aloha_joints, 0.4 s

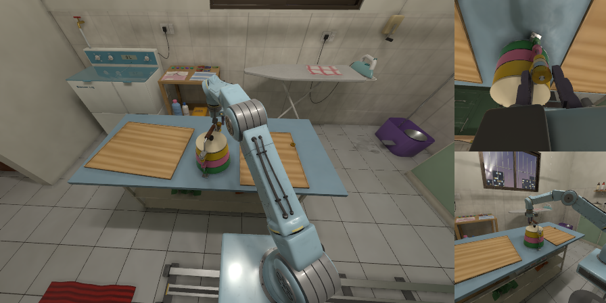R joints -27 52 -6 54 -21 90 -23, 663 276 183, -1 0 -100, 32 -95 0, 32. Torso joints 468. Base. Camera 19 188 675, 67 3 -74, 4 -100 0
[-0.473, 0.900, -0.107, 0.938, -0.372, 1.566, -0.403, 0.45, 0.468, 0.000, 0.000, 0.000]

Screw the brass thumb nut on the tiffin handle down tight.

[-0.379, 0.853, 0.094, 1.032, -0.510, 1.507, -1.184, 0.45, 0.468, 0.000, 0.000, 0.000]
